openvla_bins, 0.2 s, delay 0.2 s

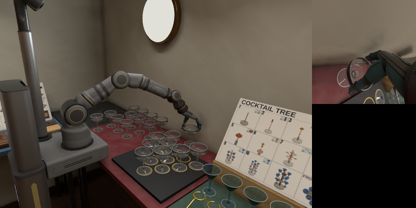R 202 141 1222, -1 95 31, 99 6 -14, 78, tips 13 -9 104, 18 81 105, 3 82 105. Base. Camera 1447, 2 -95 -31

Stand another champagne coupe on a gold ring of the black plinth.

123 110 107 128 104 120 198 128 128 128 128 128 128 128 128 128 128 128 128
